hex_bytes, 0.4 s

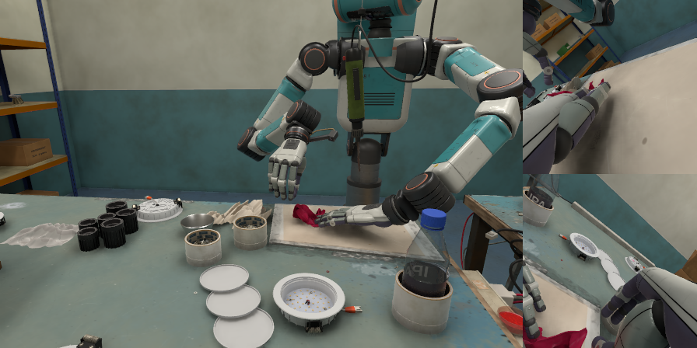R 68 282 745, -8 98 -19, -37 -21 -90, 25, tips 15 28 122, 21 67 122, 4 67 123, -13 67 119, -28 70 108. L 219 397 706, -18 97 14, 75 23 -62, 26, tips 56 -104 74, 27 -140 92, 4 -150 97, -18 -141 93, -40 -120 81. Camera 1148, 0 30 96, 100 1 0

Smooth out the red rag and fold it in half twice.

8197FA82383C7F18719CF8007AF80180084C80080184A7FD7FF8577FC7FC8527F88007FF800800800800E0D80080080080080080080C80C80A8017F17F6800800800
